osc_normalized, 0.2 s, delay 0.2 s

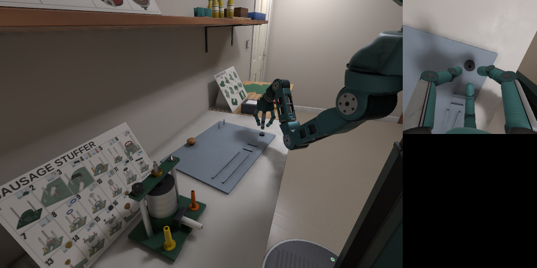R 401 -349 926, 0 1 -100, -92 40 0, 35, tips 0 -26 152, 22 13 152, -22 13 152. Base. Camera 238 673 1414, 42 -77 -47, -89 -46 -5

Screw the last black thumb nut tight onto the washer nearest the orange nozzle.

[-0.001, 0.001, -0.003, -0.001, -0.011, -0.002, 0.52, 0.000, 0.000, 0.000, 0.000, 0.000, 0.000, 0.000, 0.000, 0.000, 0.000, 0.000, 0.000]
